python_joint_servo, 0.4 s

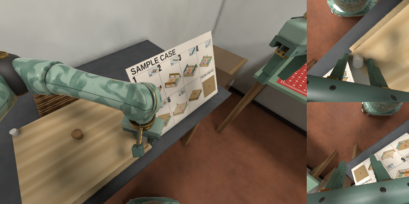R joints 148 60 -120 117 154 -113 75, 404 -291 307, -1 -1 -100, -24 97 0, 52. L joints 93 18 -99 121 111 -101 119, 341 30 85, 0 1 -100, 29 96 1, 42. Torso joints 288. Base. Head 0 52. Camera 161 0 516, 62 0 -79, 0 -100 0
right.servo_j([2.587, 1.047, -2.090, 2.050, 2.684, -1.979, 1.315])
right.gripper.move(0.052)
left.servo_j([1.628, 0.320, -1.728, 2.118, 1.933, -1.771, 2.073])
left.gripper.move(0.042)
torso.move(0.288)
base.move(0.000, 0.000, 0.000)
head.move(-0.001, 0.906)

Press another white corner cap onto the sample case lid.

left.servo_j([1.669, 0.332, -1.704, 2.131, 1.990, -1.771, 2.066])
